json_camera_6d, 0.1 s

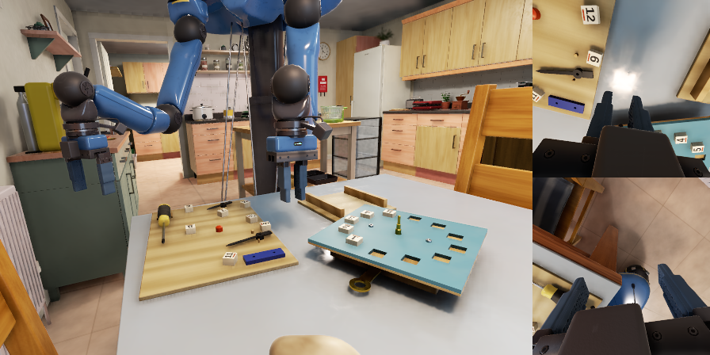R -412 23 676, 4 97 24, -91 -6 42, 94. L 56 36 597, 3 99 16, 91 -10 40, 25. Base. Camera 267, -5 -97 -24
{"right": {"position": [-0.412, 0.023, 0.676], "rotation": [-0.417, 0.234, -0.878, -0.908, -0.060, 0.415], "gripper": 0.094}, "left": {"position": [0.056, 0.036, 0.597], "rotation": [-0.409, -0.135, 0.903, 0.912, -0.098, 0.398], "gripper": 0.025}, "base": [0.000, 0.000, 0.000]}

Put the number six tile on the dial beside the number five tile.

{"right": {"position": [-0.412, 0.023, 0.676], "rotation": [-0.417, 0.234, -0.878, -0.908, -0.060, 0.415], "gripper": 0.094}, "left": {"position": [0.011, 0.049, 0.604], "rotation": [-0.325, -0.171, 0.930, 0.945, -0.085, 0.315], "gripper": 0.025}, "base": [0.000, 0.000, 0.000]}
